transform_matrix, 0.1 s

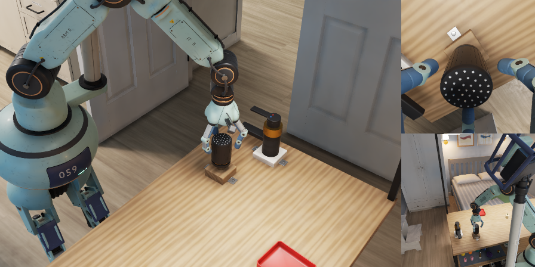R 365 335 129, -1 -1 -100, -85 -52 1, 82, tips 0 -49 146, 42 24 147, -42 25 147. Base. Camera 1133 -479 1084, -56 53 -64, 69 72 0
matrix: 0.521 -0.854 -0.010 0.365 -0.854 -0.521 -0.006 0.335 0.000 0.011 -1.000 0.129; gripper: 0.082; thumb: 0.000 -0.049 0.146; index: 0.042 0.024 0.147; middle: -0.042 0.025 0.147
base: 0.000 0.000 0.000

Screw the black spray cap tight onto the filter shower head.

matrix: 0.515 -0.857 -0.009 0.365 -0.857 -0.515 -0.005 0.335 0.000 0.010 -1.000 0.129; gripper: 0.080; thumb: 0.000 -0.046 0.146; index: 0.040 0.023 0.147; middle: -0.040 0.023 0.147
